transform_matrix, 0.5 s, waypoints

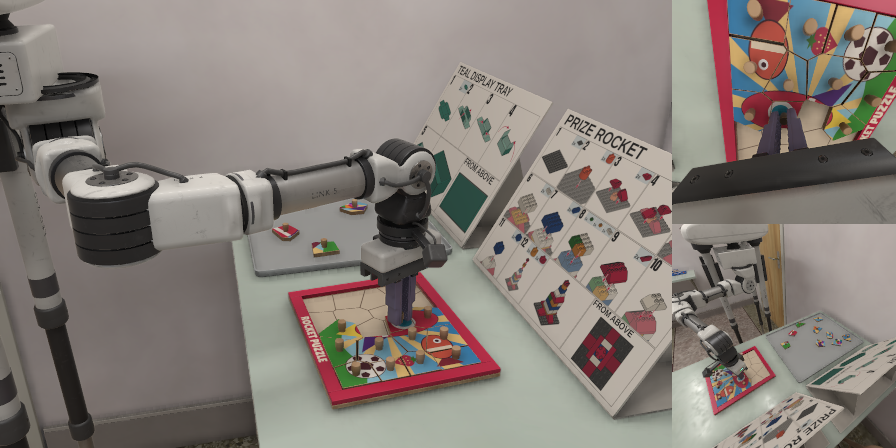R 704 -233 31, 0 1 -100, -90 -44 0, 11. Base. Camera 472 -994 526, 17 90 -41, 98 -19 -2
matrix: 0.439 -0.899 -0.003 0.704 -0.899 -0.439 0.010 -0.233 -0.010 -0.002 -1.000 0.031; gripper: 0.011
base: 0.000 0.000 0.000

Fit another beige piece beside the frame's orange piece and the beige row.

matrix: 0.435 -0.900 -0.003 0.704 -0.900 -0.435 0.007 -0.234 -0.007 0.000 -1.000 0.031; gripper: 0.024
